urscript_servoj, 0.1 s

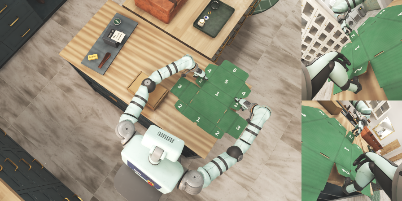R joints 76 40 -17 46 117 -104 -29, 680 -231 43, 5 12 -99, 32 94 13, 25, tips 13 13 90, 13 66 91, 5 37 63. L joints 94 35 -65 43 140 -74 -35, 690 72 43, 4 -13 -99, -28 95 -14, 25, tips 13 -14 90, 13 -66 92, 5 -37 62. Torso joints 173. Base. Camera 76 -33 1444, 20 20 -96, 60 -80 -4
servoj([1.3314, 0.6933, -0.2995, 0.8009, 2.0385, -1.8169, -0.5058]) # right
rq_move(175) # right
set_thumb([0.013, 0.013, 0.090]) # right
set_index([0.013, 0.066, 0.091]) # right
set_middle([0.005, 0.037, 0.063]) # right
servoj([1.6383, 0.6185, -1.1385, 0.7462, 2.4369, -1.2888, -0.6162]) # left
rq_move(177) # left
set_thumb([0.013, -0.014, 0.090]) # left
set_index([0.013, -0.066, 0.092]) # left
set_middle([0.005, -0.037, 0.062]) # left
set_torso([0.173])
set_base([0.000, 0.000, 0.0000])

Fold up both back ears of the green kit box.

servoj([1.3560, 0.6746, -0.3150, 0.8364, 2.0308, -1.8064, -0.4439]) # right
rq_move(182) # right
set_thumb([0.016, 0.016, 0.089]) # right
set_middle([0.005, 0.036, 0.063]) # right
servoj([1.6742, 0.5917, -1.1475, 0.7497, 2.4179, -1.2760, -0.5622]) # left
rq_move(185) # left
set_thumb([0.017, -0.016, 0.090]) # left
set_index([0.013, -0.065, 0.091]) # left
set_middle([0.005, -0.037, 0.063]) # left
